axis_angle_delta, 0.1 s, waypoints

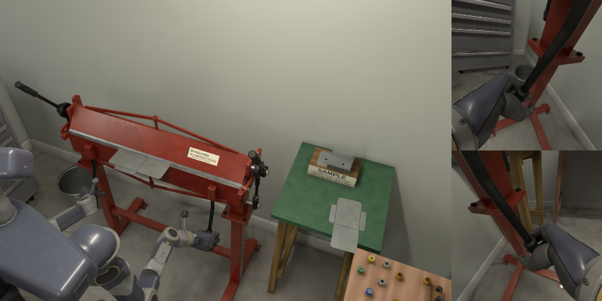R 579 -287 524, 71 7 -70, 8 -100 -2, 15, tips 15 31 124, 21 64 125, 4 59 125, -13 56 122, -28 63 110. L 582 283 525, 71 -8 -70, -8 -100 3, 13, tips 15 -30 124, 21 -56 125, 4 -59 125, -12 -59 122, -28 -64 109. Base. Camera -290 -723 1945, 66 28 -69, 39 -92 0

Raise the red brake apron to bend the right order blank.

right position: -0.4 0.0 0.1; rotation: 0.98 0.04 0.20 0.1; gripper: 0.5; thumb: 0.0 0.5 0.0; index: 0.0 -0.5 0.0; middle: 0.0 -0.7 0.0; ring: 0.0 -0.4 0.0; little: 0.1 0.1 -0.1
left position: -0.4 0.0 0.1; rotation: 0.13 -0.98 0.14 0.6; gripper: 0.2; thumb: 0.0 -0.5 0.0; index: 0.0 0.5 0.0; middle: 0.0 0.7 0.0; ring: 0.0 0.7 0.0; little: 0.0 0.0 -0.1
base: 0.0 0.0 0.0
